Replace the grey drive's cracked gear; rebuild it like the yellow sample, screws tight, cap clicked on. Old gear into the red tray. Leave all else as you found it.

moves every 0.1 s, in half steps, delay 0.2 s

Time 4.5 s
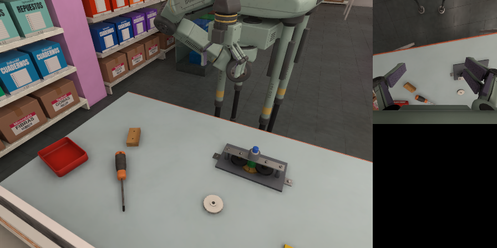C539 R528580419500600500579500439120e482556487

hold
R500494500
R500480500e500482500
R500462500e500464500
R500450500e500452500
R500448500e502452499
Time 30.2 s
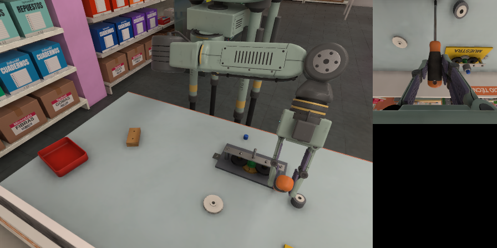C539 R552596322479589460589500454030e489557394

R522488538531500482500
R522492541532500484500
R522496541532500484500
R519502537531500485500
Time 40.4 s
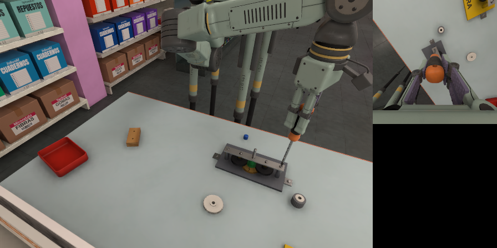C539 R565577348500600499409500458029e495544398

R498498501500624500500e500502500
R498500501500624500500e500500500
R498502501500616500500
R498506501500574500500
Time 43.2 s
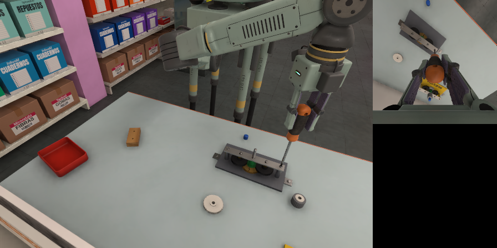C539 R564578349500600500593500537029e495555393

hold
hold
hold
R500496500
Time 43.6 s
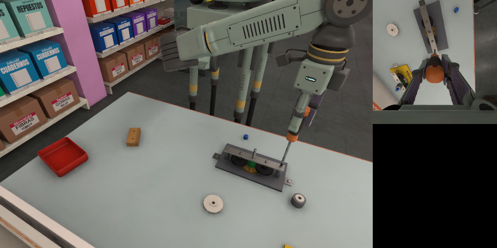C539 R564578349500600500569500573029e495555393

R500490500500508500500
R500490500498548501500
R501494502498594501500
R501498502500618500500
R503498501501622497500
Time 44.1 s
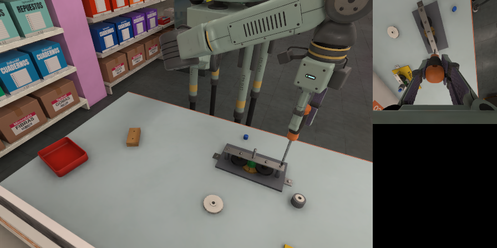C539 R564577349499600500583501555029e495552394

R503498501499624498500
R503500501500624500500e499466520
R502500499500624500500
R501498497499624498500e501486509
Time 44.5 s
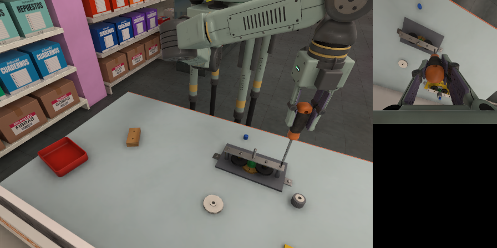C539 R565577349500600500596500472029e495546397

R501498497499626498500
R502500499500622500500e501504497
R502500499500622500500
R502500499500624500500e500506496
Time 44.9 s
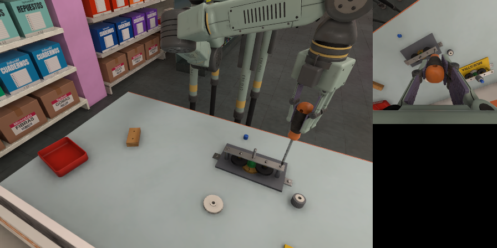C539 R565577348500600500539500408029e495544399

R498498497500622500500
R498500497499622498500e500508496
R499500498499626498500
R499500498500624500500e500508496
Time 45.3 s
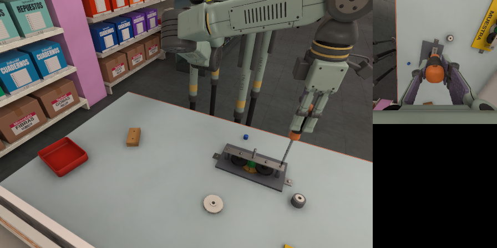C539 R565577348500600500455500411029e495544399

R497498499500626500500
R499500498500624500500e501506497
R497500499500622500500e500500500
R498500501500622500500e499504498
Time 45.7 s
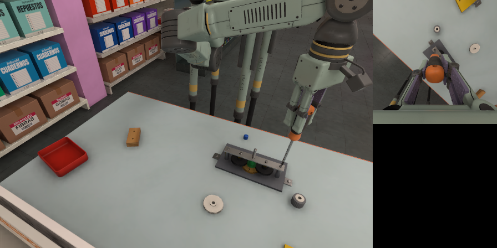C539 R564577348500600499402500480029e495544399

R497500502500624500500e498496504
R499502503500614500500e498500501
R498506501500576500500e498508497
R500510500500522500500
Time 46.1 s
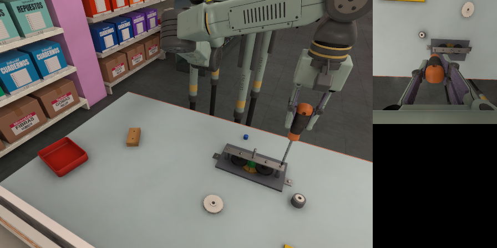C539 R564577348500600499421500562029e495544399

R500510500500456500500e497526485
R502504499500406500500
R503502498500382500500e501522487
R502502499500376500500
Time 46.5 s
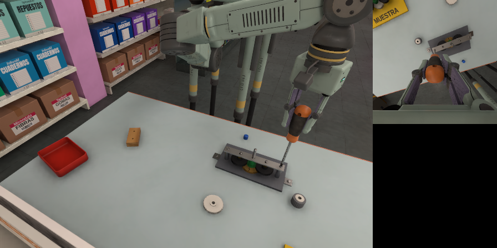C539 R564578348500600499422500562029e494548396

R502502499500376500500
R503502501500374500500
R503502501500378500500
R503502501500378500500e501510494
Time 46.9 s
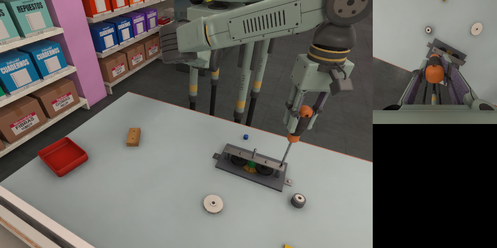C539 R565578348500600499402500479029e495552394

R501502502500378500500e499504498
R501502502500378500500
R501502502500374500500e498498501
R500502500501374502500
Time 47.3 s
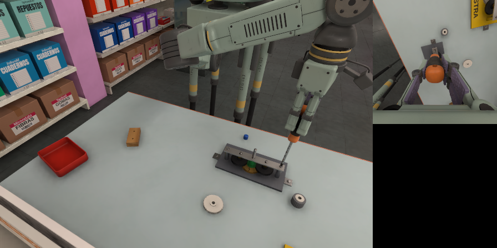C539 R565578348500600499453499412029e495554393

R498502501500376500500e497498502
R498502501500378500500e497498502
R498502501500378500500
R498502501501376502500e499496503
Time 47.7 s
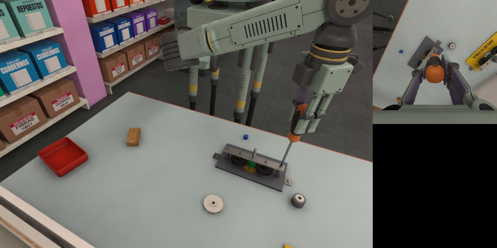C539 R565578348501600500539500408029e495554393

R498502501501376502500
R498502501500376500500e498500501
R497502499500376500500e497498502
R497502499500374500500
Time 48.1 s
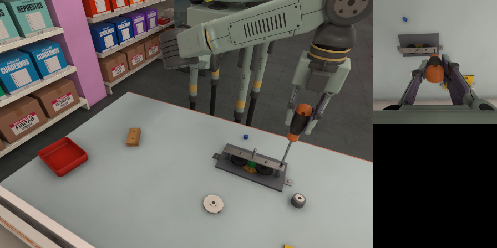C539 R565578349500600500596500470029e495554393

R497502499498374501500
R499502498498382501500
R499502498501428502500
R499502498500472500500
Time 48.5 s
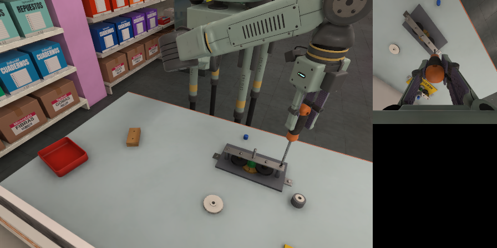C539 R564578349500600500583500556029e495556392

R500502500
hold
hold
R500496500
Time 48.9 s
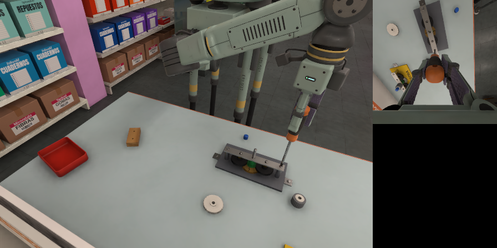C539 R564578349500600500569500573029e495557392

R500490500500508500500
R502490499500550500500
R503494501500594500500
R501498502500618500500
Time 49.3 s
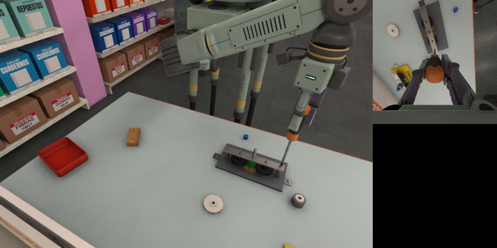C539 R564577349500600500578500563029e496556392

R501498502500624500500
R502500499500624500500
R502500499500624500500
R502500499499624498500e496466519
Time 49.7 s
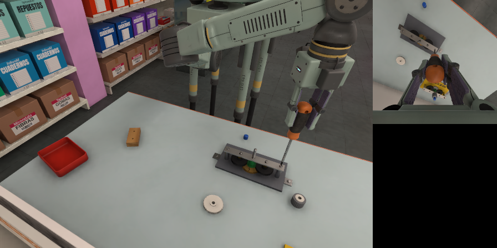C539 R565577349500600500599500483029e495551395

R502498499499622498500
R502498499500626500500
R502498499500626500500e502490506
R501500497500626500500e501498502
